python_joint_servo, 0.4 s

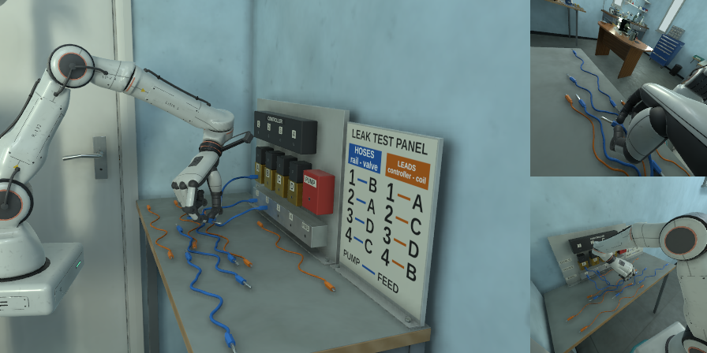R joints -20 21 96 -64 114 127, 544 35 60, 18 -17 -97, -69 -72 0, 0, tips 24 55 155, 26 80 156, 9 64 90, -15 61 80, -31 59 73. Torso joints 403. Base. Camera 545 -1131 436, 12 97 -21, 99 -12 2
arm.servo_j([-0.352, 0.370, 1.671, -1.115, 1.986, 2.215])
arm.gripper.move(0.000)
arm.move_thumb(0.024, 0.055, 0.155)
arm.move_index(0.026, 0.080, 0.156)
arm.move_middle(0.009, 0.064, 0.090)
arm.move_ring(-0.015, 0.061, 0.080)
arm.move_little(-0.031, 0.059, 0.073)
torso.move(0.403)
base.move(0.000, 0.000, 0.000)

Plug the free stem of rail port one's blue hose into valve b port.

arm.servo_j([-0.483, 0.261, 1.715, -1.204, 1.900, 2.064])
arm.move_thumb(0.027, 0.073, 0.145)
arm.move_index(0.029, 0.064, 0.147)
arm.move_ring(-0.015, 0.062, 0.079)
arm.move_little(-0.031, 0.059, 0.072)
